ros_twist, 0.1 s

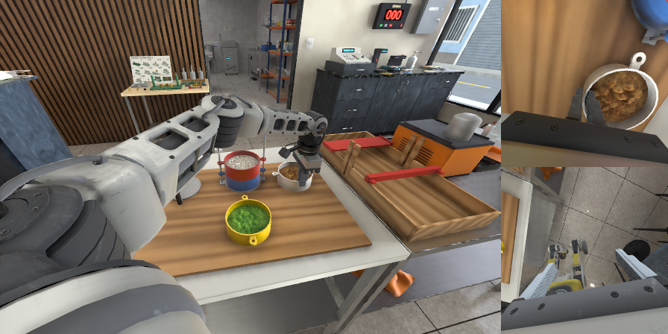R 313 -255 386, 0 0 -100, 0 -100 0, 110. L 589 293 56, 0 0 -100, 59 81 0, 9. Base. Head 44 35. Camera 103 62 473, 59 57 -57, 70 -71 0

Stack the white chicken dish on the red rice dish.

right_twist: {linear: {x: 0.000, y: 0.000, z: 0.000}, angular: {x: 0.00, y: 0.00, z: 0.00}}
right_gripper: {position: 0.110}
left_twist: {linear: {x: 0.000, y: 0.000, z: 0.000}, angular: {x: 0.00, y: 0.00, z: 0.00}}
left_gripper: {position: 0.000}
cmd_vel: {linear: {x: 0.000, y: 0.000}, angular: {z: 0.00}}
head: {pan: 0.00, tilt: 0.00}
